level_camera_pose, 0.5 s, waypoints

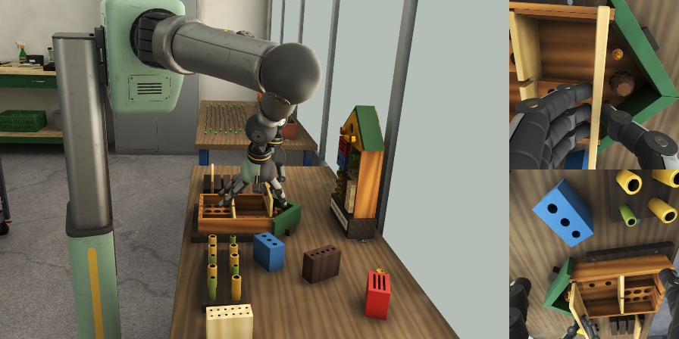R 22 477 1090, -1 95 31, -100 -1 -2, 126, tips 0 -75 145, 23 95 135, 0 74 147, -23 95 135. L 61 528 1315, -6 100 -1, 100 6 8, 3, tips 0 13 145, 23 -9 147, 0 -8 147, -23 -8 147. Base. Camera 659, 1 33 94, 100 -4 0
R505619522499595531400499498126t500500500i500500500m500500500r500500500 L515632579494600499600506508003t500500500i500500500m500500500r500500500 B500500500

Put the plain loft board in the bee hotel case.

Ri500504496r500504496 L515635579494600499600506508000t500478489i500510495m500514493r500515493
